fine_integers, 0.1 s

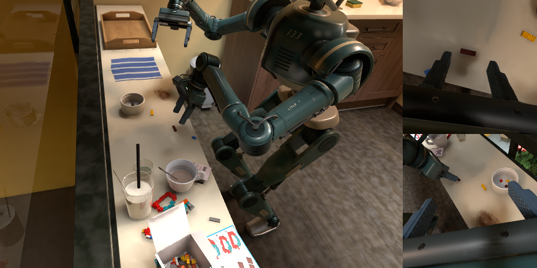R 444 -207 231, 34 75 -56, 91 -41 -1, 110. L 452 18 59, 40 3 -92, 8 -100 0, 55. Camera 665 751 666, -29 -69 -67, -95 29 10
44387,-20674,23149,-20177,-13003,-10618,11000,45210,1848,5948,-30559,-1245,-6335,5522

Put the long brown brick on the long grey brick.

44398,-20676,23127,-20175,-13000,-10616,11000,45359,1862,5751,-30658,-1133,-6255,4522
